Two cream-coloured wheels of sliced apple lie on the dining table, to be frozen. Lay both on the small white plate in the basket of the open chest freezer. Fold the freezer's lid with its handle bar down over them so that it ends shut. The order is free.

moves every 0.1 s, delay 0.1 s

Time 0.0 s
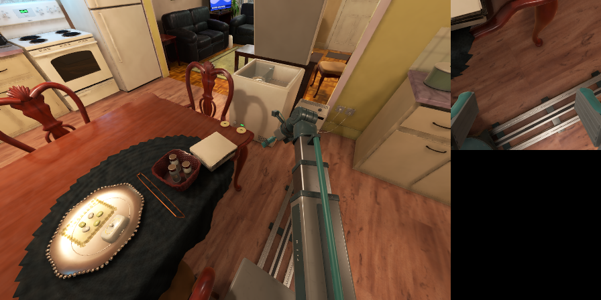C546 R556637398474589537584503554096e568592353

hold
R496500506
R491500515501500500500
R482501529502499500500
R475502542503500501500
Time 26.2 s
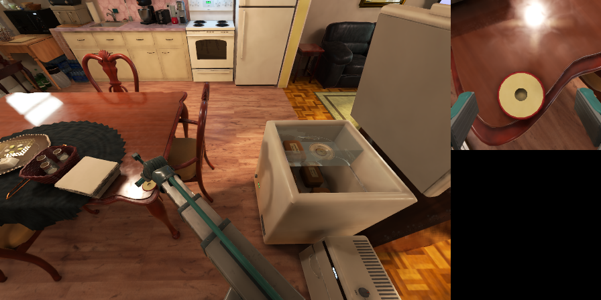C546 R403667367447578533552500585096e451622330

hold
hold
R498509500
R495517500
R493525500
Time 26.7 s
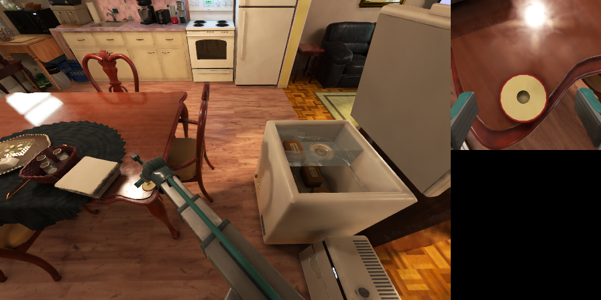C546 R402669366447578533552500585096e450625330

R493528500
R495528500
R497524500
R499519500
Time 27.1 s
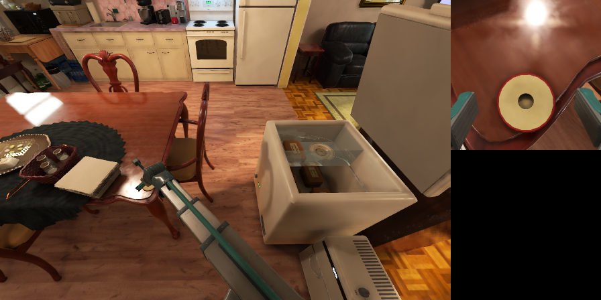C546 R400677366447578533552500585096e448631330

R500514500
hold
hold
R500502500
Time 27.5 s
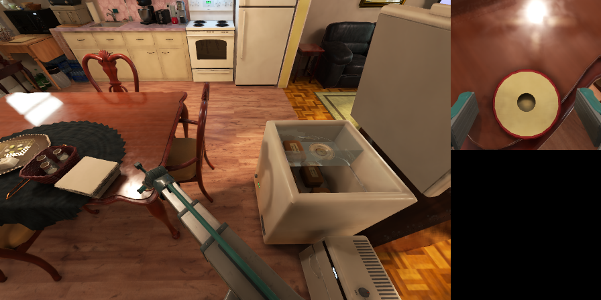C546 R400682366446578533552500585096e448635330

R500501500500500500472
hold
hold
hold
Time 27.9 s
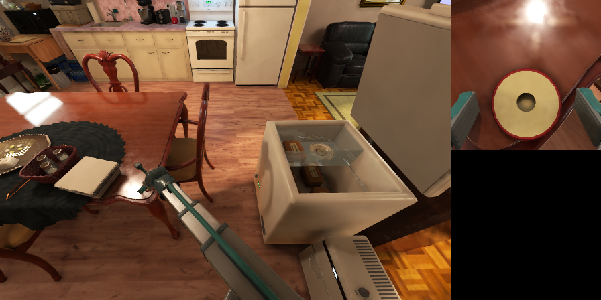C546 R400682366446578533552500585088e448636330

hold
hold
hold
hold
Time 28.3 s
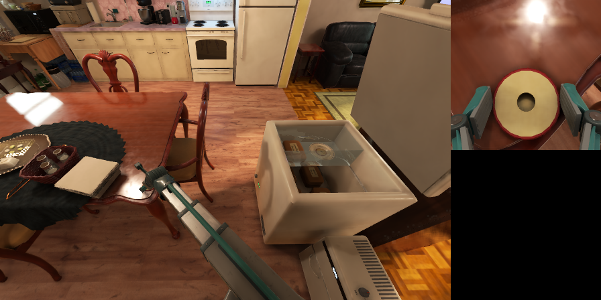C546 R400682366446578533552500585070e448636330

R504493501
R511485503500501500500
R524479506500503500500
R536478510500505500500
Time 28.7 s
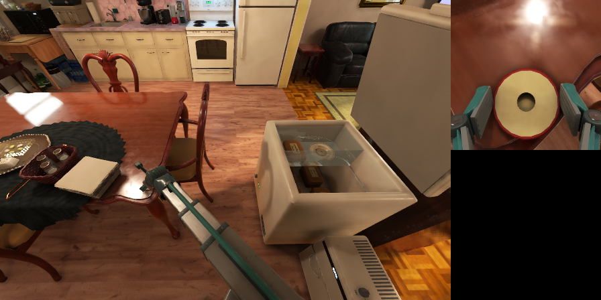C546 R402680367447578533553500585070e451632331

R546480513500506500500
R551483515500507500500
R549487514500507500500
R542490512500506500500
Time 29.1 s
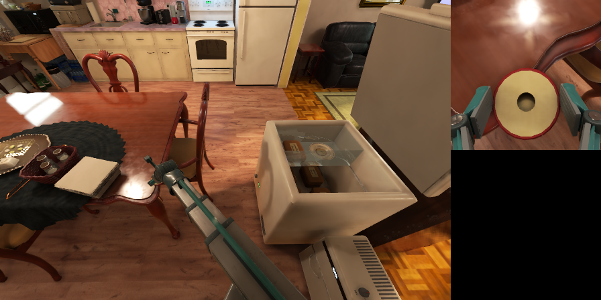C546 R417673371449578536558500581070e464627332

R528494508
hold
hold
hold
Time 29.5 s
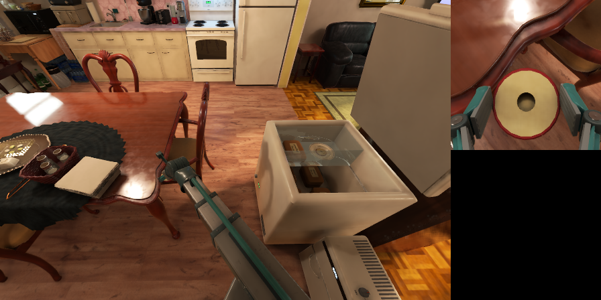C546 R426671374450578538562500579070e469626332

hold
R516498504500503500500
R533495509500505500500
R552493514500508500500
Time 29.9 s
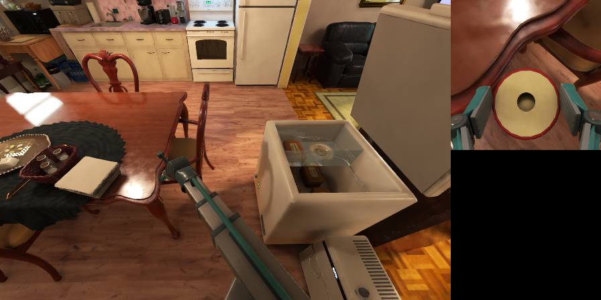C546 R428671375451578539563500578070e473625333

R562492517500510500500
R568492519500511499500
R570492520500511499500
R571493520500511499500
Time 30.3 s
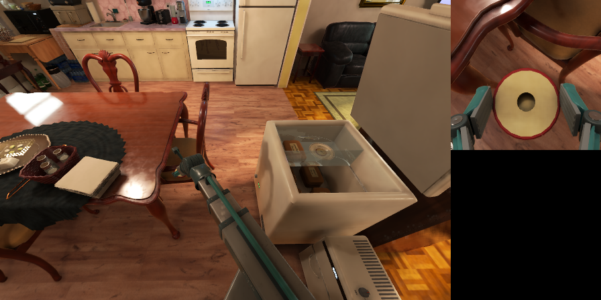C546 R448668380456578544571500570070e489623334

R571493520500512500500
R571494520500512500500
R571494520500512499500
R571494521500512499500
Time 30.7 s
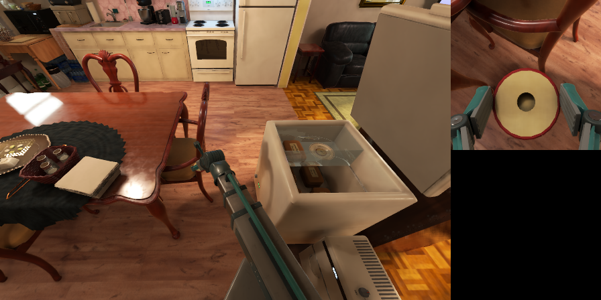C546 R469666386461578549579501562070e502622336

R571493521500513499500
R572493521500513499500
R571493522500513499500
R571493522500513499500
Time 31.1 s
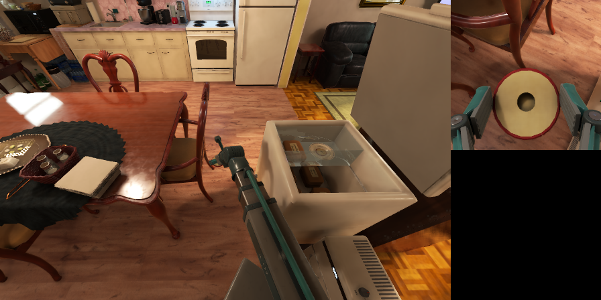C546 R496664394470578554587500549070e522619340

R571493523500513500500
R571493523500512500500
R570493524500512500500
R570493524500512499500
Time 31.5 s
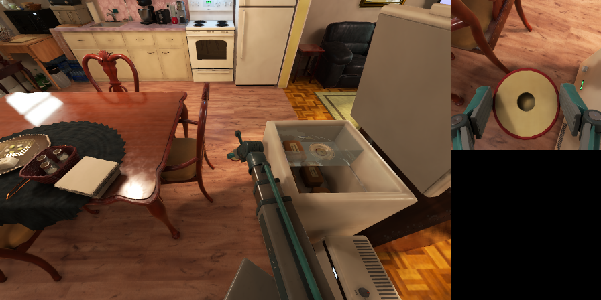C546 R519661402477579558593501536070e537617345

R569492525499512499500
R569492526499512499500
R569491527500512499500
R569492528500511499500
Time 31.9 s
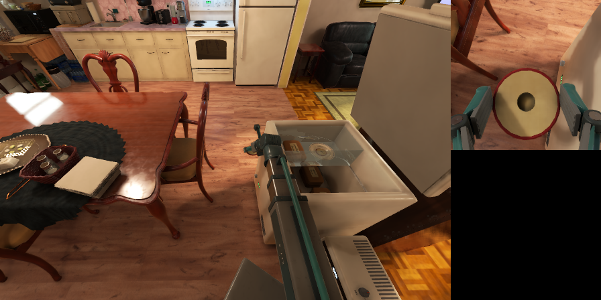C546 R542659410486579559597500523070e552615353

R569493528500511500500
R569496528500511500500
R569498527500510500500
R569500527500510499500
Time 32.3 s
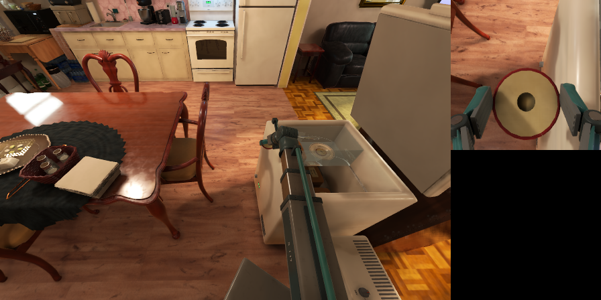C546 R565657420493579561599501511070e568613362

R569501526500510499500
R569503526500510499500
R570504526500509500500
R570505526499509500500
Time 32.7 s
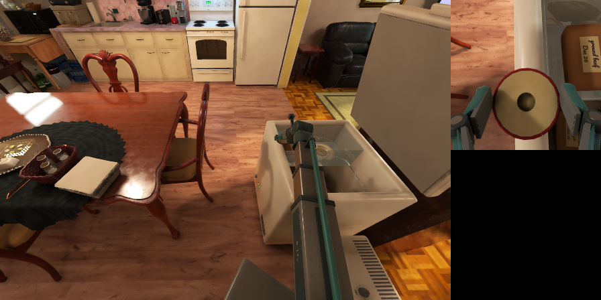C546 R588657429500579561600500500070e585614371

R570505526499508500500
R569506525500508499500
R569507525500508499500
R569509525500508499500
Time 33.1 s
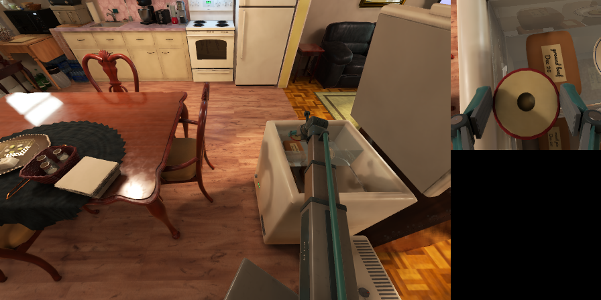C546 R611659437505580560600500491070e602615381

R570510525500508500500
R570511525500507500500
R569511524500507500500
R569512524500507500500
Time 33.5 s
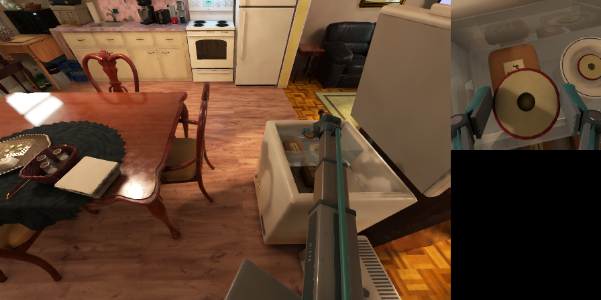C546 R635663446511580559598500482070e621618391

R568513524500507500500
R568515524500506500500
R567518524500506499500
R563521522500505499500
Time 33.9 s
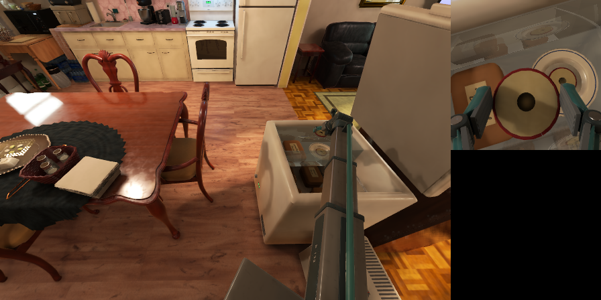C546 R657667454515580558597501475070e640622400

R557524520500505500500
R543525515
R529525510500502500500
R515518505
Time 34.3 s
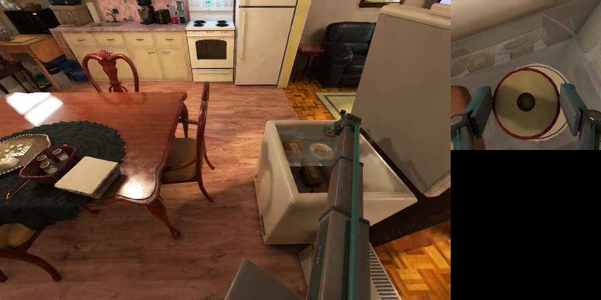C546 R675675460517580557595501470070e654629407

R506510502
hold
hold
hold
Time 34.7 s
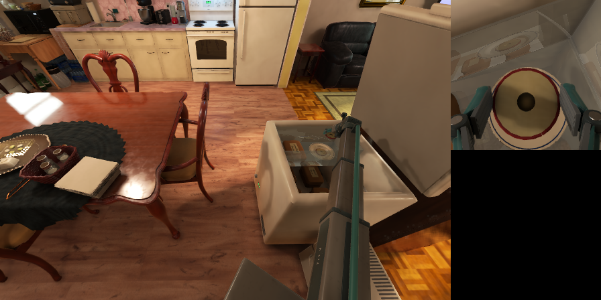C546 R678679461518580557595500470070e655632407

R501508503
R502518505
R503533509497500501500
R503544511495500502500
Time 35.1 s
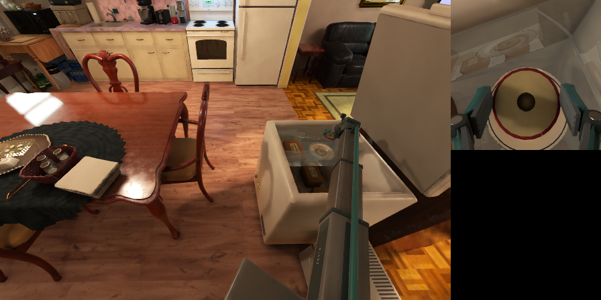C546 R678683463518580557595500470070e655636409

R503552511493500502500
R503554509493501502500
R502551506494501502500
R501545504
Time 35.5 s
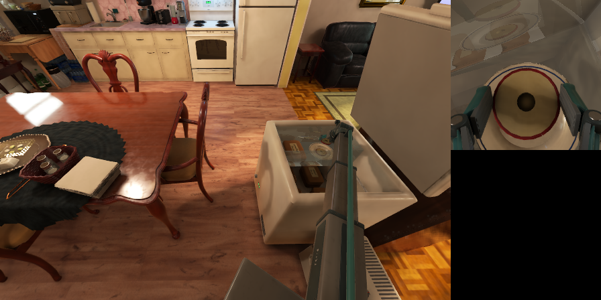C546 R679701466516585550595500469070e658649416

R500538502
R500531501
R500524501
R500517500
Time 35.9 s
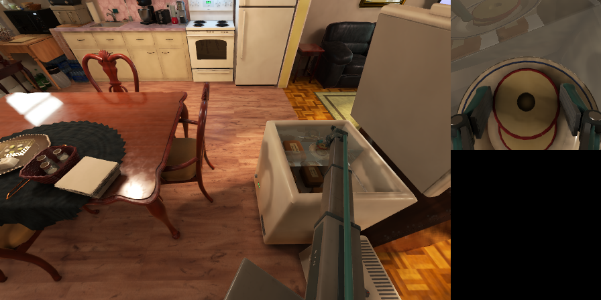C546 R679712467516586549595500469070e658659417

R500510500
R500505500500500500515
R500502500
hold
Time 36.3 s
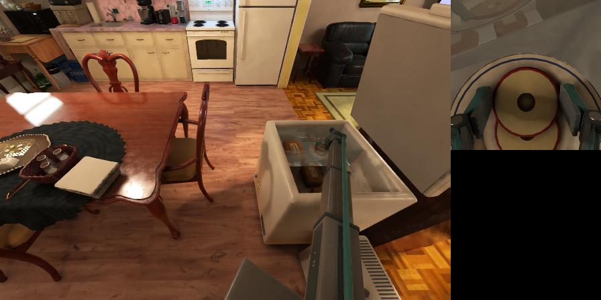C546 R679715467516586549595500469075e658661417

hold
hold
hold
R499490499500499499500
R498478497500498499500
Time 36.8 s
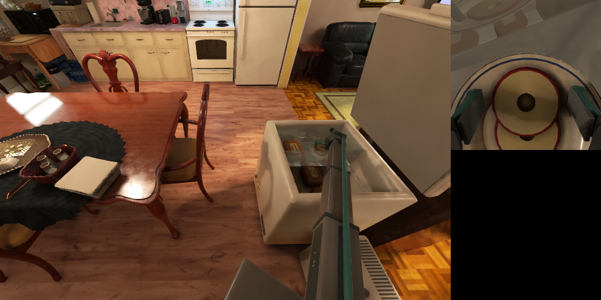C546 R679714466516586549595500469085e658661417

R496463493499494497500
R493452489498490494500
R489445484498487492500
R486442480497484491500
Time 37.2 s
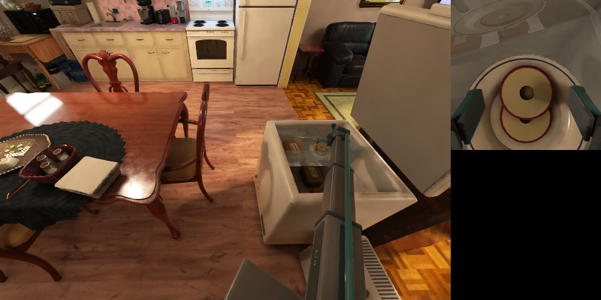C546 R677700463516585549597494478085e656648414

R484441476497483490500
R483442475497482489500
R483445474497481489500
R483448474497481489500
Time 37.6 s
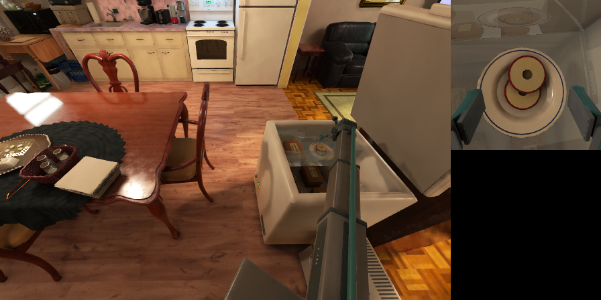C546 R673683456516585550599484496085e652635408

R485455477497483490500
R487463480498485491500
R491476488
R496488494499495497500
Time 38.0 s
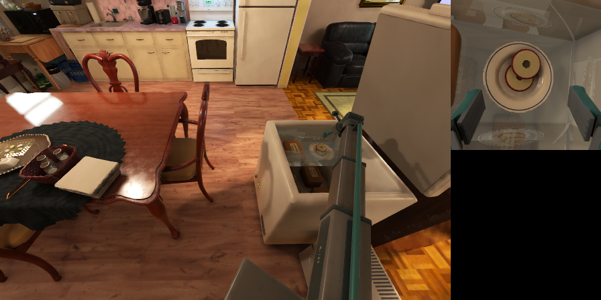C546 R667667448516585551595472516085e646619398

hold
R500499500
hold
hold
R496489494499495498500
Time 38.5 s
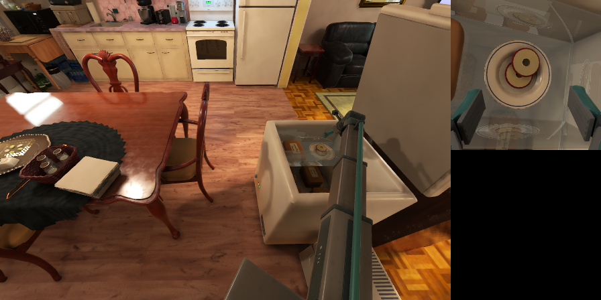C546 R667666448516585550594471518085e645618398

R491477487499490495500
R486464479498485491500
R483458475497482489500
R482455473496480487500
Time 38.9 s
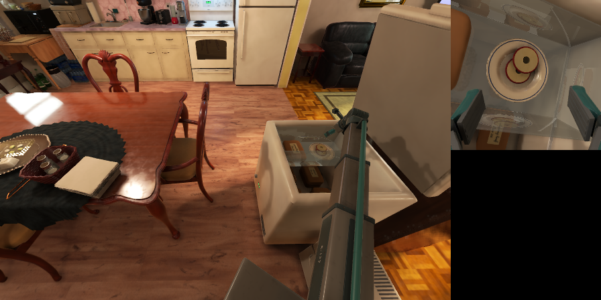C546 R663657442516585551588464532085e642610392

R482454473496479487500
R482455473496478487500
R482456473496478487500
R483456473497479487500
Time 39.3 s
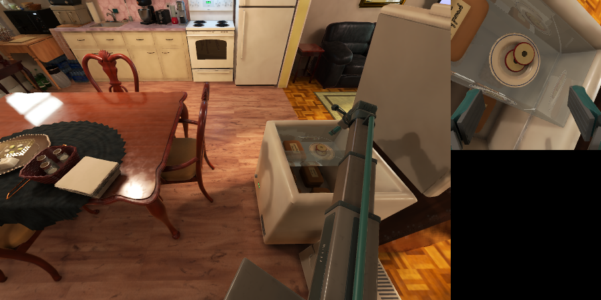C546 R658643434516584551573455551085e637600385

R483457473497479487500
R484457474496479487500
R485457475496479487500
R485457475496479487500
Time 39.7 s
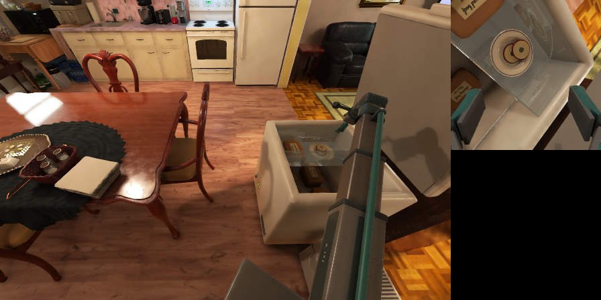C546 R652627424517584552548447570085e630585374

R485457475496479487500
R486457475496479487500
R487458476496479487500
R487457475496479487500
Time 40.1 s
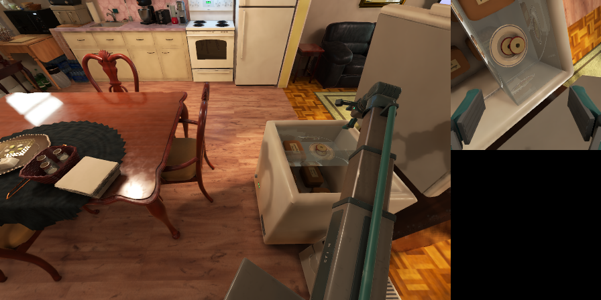C546 R648614417517584552524445580085e627575368

R488457475496479487500
R488457476496479487500
R489457476496479487500
R490456476496479486500
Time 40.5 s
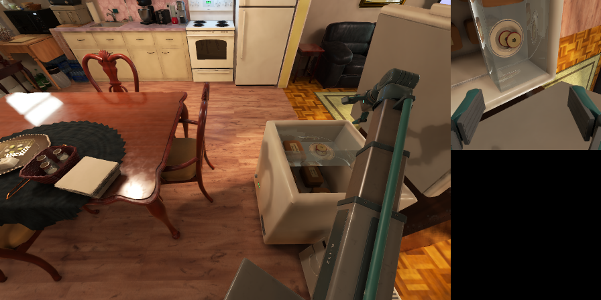C546 R643598408517583552492448585085e622560358

R490455476497479486500
R491454476496479486500
R492454476496479486500
R493453476496480486500
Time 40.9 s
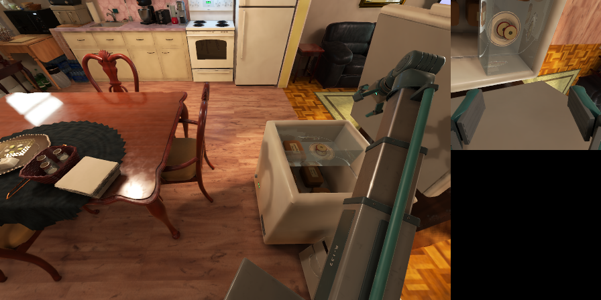C546 R640583400518583553464455582085e619547350

R494453476496480486500
R495451476496480486500
R497450476495480486500
R499449476495480486500
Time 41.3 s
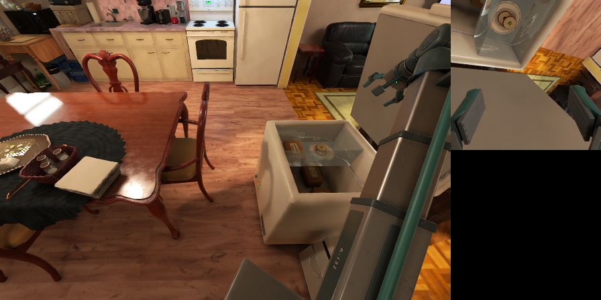C546 R638566392519582554439467572085e617533343

R501447476495480486500
R504445478495480485500
R506443480495480485500
R509441484495480485500
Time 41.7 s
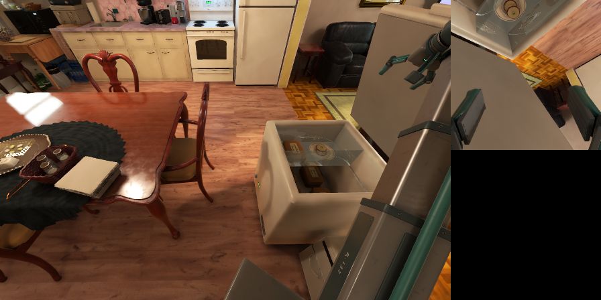C546 R639548384520582553420483557085e617517337

R513439488495480485500
R519438494495481485500
R524438502494481485500
R531440512494481485500
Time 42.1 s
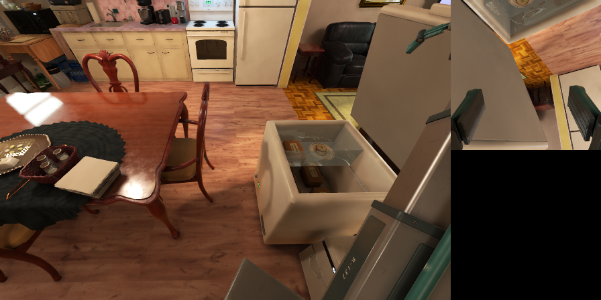C546 R645528381522582553407501538085e622499336

R536444522494481485500
R542450530495481486500
R545457537495482487500
R547463542495483487500
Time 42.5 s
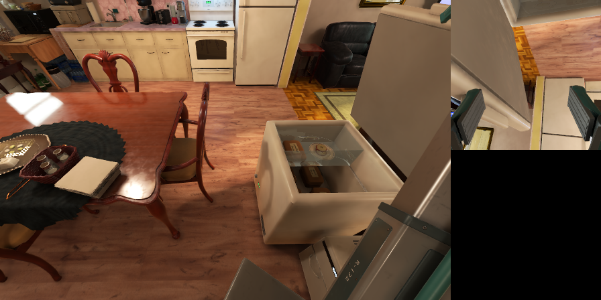C546 R656512388524581553403516518085e630485342

R548469545495485488500
R547481543496488490500
R544496538497492493500
R534515528
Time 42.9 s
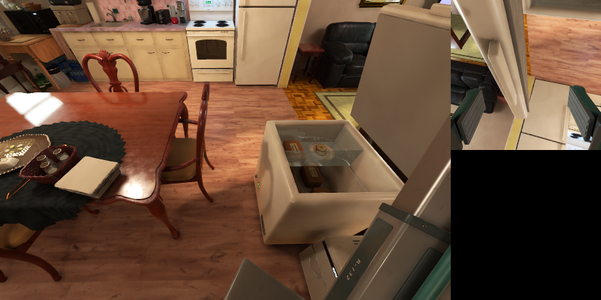C546 R673503404525581552405530500085e648473360

R524527518500498498500
R514530509
R509526505
R505516502
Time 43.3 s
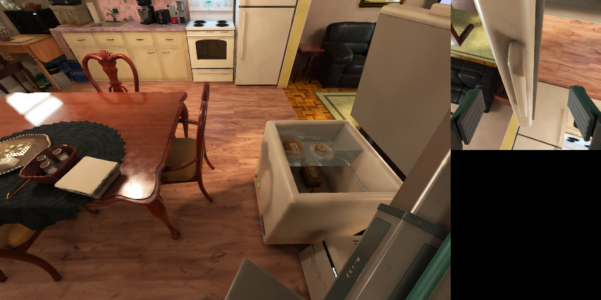C546 R680511409526581553405531498085e653481364

hold
R501503500
hold
hold
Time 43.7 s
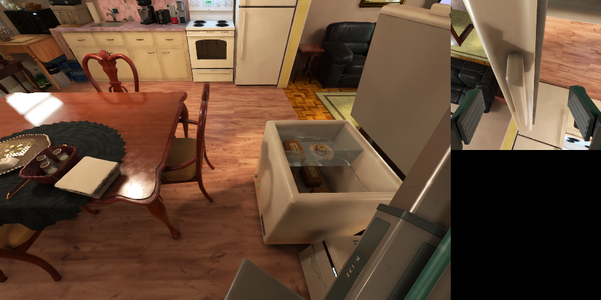C546 R680514409526581553405532498085e654483364

hold
R504499500500500500460
R508498501500500501460
R508498501500500501460
R503499500500500501460
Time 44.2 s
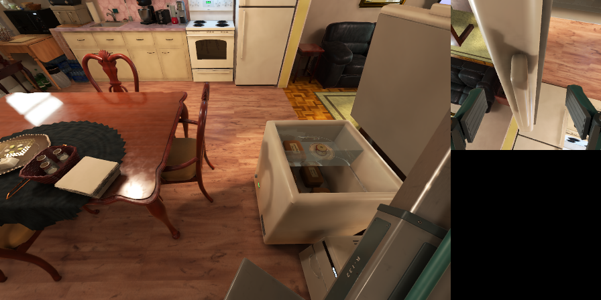C546 R682513409525581553405531498071e656483364

R490503500500500498460
R477508499500500496460
R460515499500500493460
R446521499500499491470
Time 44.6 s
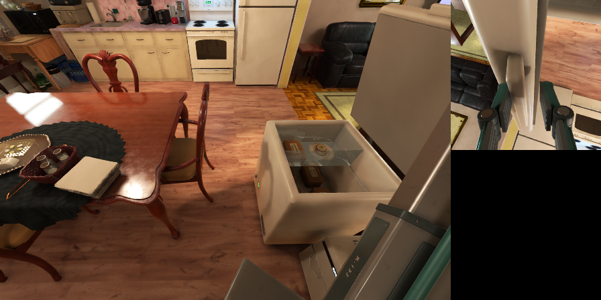C546 R679514409528580553406534498024e652484364

R435528498500499489500
R433531498500500488500
R433534498500499488500
R434536498500499488500
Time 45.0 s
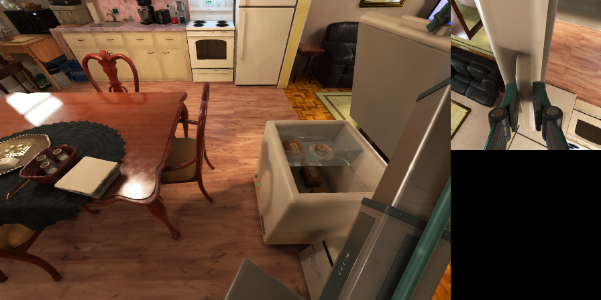C546 R656524409539575553412547499014e624497362

R436539498500499488500
R437541498500499488500
R439543498500499489500
R441545498499499489500
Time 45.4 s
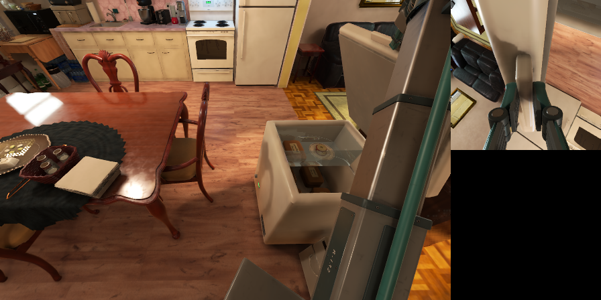C546 R636536408550568553420560499014e600513360

R442548498499499489500
R444550498499499489500
R446552498499499489500
R448554498499499489500
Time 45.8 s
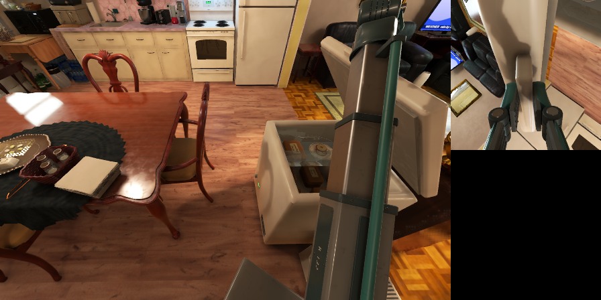C546 R618552408559560553429571500014e579532358

R450556498499499489500
R452557498499499489500
R454559498499499489500
R457560498499499489500
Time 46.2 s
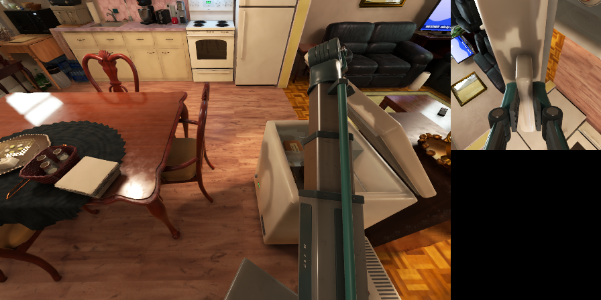C546 R604567408567552554439579500014e565547356

R459562498499499489500
R461563498499499489500
R464564498499499489500
R466565498499499489500
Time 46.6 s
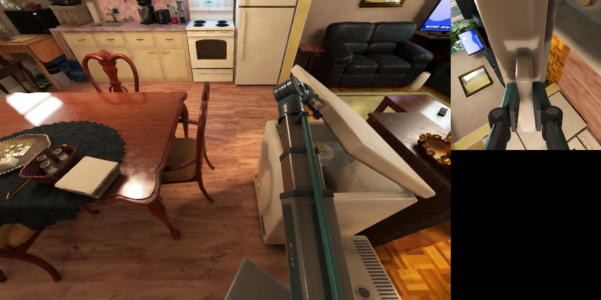C546 R588590408574541554452588500014e547576353

R469566498499499489500
R471567498499500489500
R474569498499500489500
R476569498499500489500
